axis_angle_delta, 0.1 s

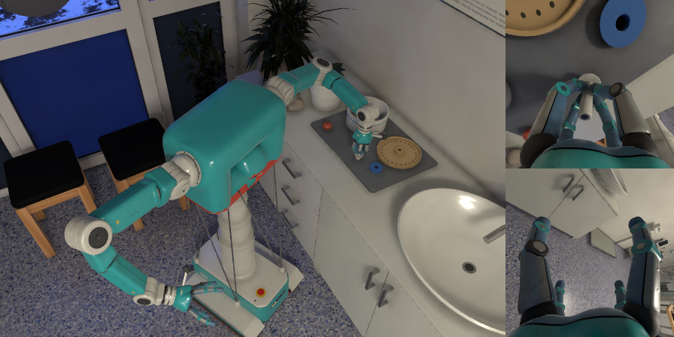R 284 -420 125, 73 57 -38, 65 -75 12, 126, tips 0 -73 123, 72 0 123, 0 72 123, -72 0 123. L 289 525 62, -1 0 -100, 91 -42 -1, 8, tips 0 9 122, 13 0 123, 0 -12 123, -9 0 122. Base. Camera 827 -832 1442, -45 52 -73, 78 62 -3

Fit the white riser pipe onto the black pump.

right position: 0.0 0.0 0.0
left position: 0.0 0.0 1.5; gripper: 0.0; thumb: 0.0 -1.4 -0.9; index: -2.4 0.0 -1.5; middle: 0.0 2.3 -1.5; ring: 2.2 0.0 -1.5
base: 0.0 0.0 0.0
